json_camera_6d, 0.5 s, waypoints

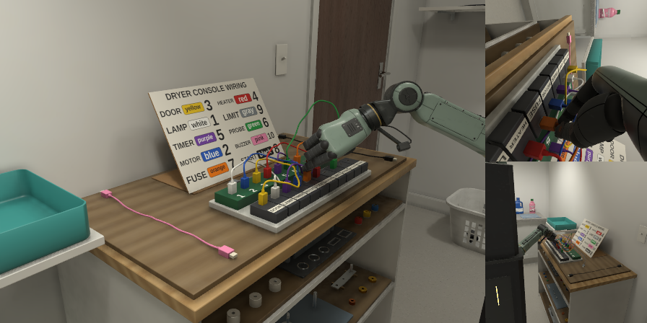R 164 7 969, -57 47 67, -66 23 -72, 0, tips 20 48 149, 22 65 151, 8 53 77, -13 50 69. Base. Camera 1267, 0 -95 -32
{"arm": {"position": [0.164, 0.007, 0.969], "rotation": [0.496, 0.851, -0.175, -0.656, 0.234, -0.718], "gripper": 0.000, "thumb": [0.020, 0.048, 0.149], "index": [0.022, 0.065, 0.151], "middle": [0.008, 0.053, 0.077], "ring": [-0.013, 0.050, 0.069]}, "base": [0.000, 0.000, 0.000]}

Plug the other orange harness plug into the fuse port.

{"arm": {"position": [0.163, 0.021, 0.975], "rotation": [0.466, 0.859, -0.212, -0.656, 0.175, -0.735], "gripper": 0.000, "thumb": [0.024, 0.084, 0.132], "index": [0.029, 0.031, 0.133], "middle": [0.008, 0.053, 0.076], "ring": [-0.014, 0.052, 0.068]}, "base": [0.000, 0.000, 0.000]}
